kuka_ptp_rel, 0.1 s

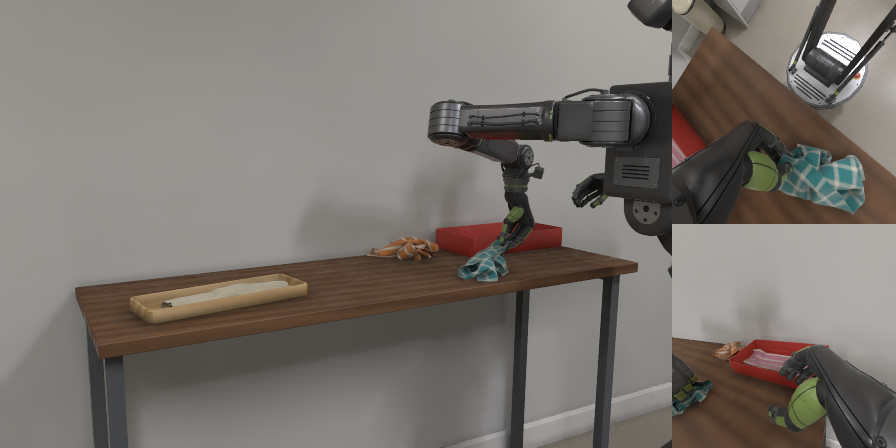R joints 58 81 -83 127 54 -9 72, 409 -169 158, 5 75 -66, 98 8 17, 44, tips 15 17 124, 21 76 125, 4 77 126, -13 78 122, -27 79 110. L joints 91 39 -109 118 81 -75 -23, 363 171 75, 13 60 -79, 17 77 62, 0, tips 15 -44 122, 21 -57 125, 4 -56 124, -12 -51 121, -28 -53 110. Torso joints 404. Base. Camera -851 1285 376, 88 -45 -16, -46 -89 0

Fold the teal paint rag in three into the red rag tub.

R: GRIP(44.6)
L: PTP_REL {A1 0.52, A2 1.37, A3 1.12, A4 0.49, A5 1.32, A6 0.35, A7 -0.29}
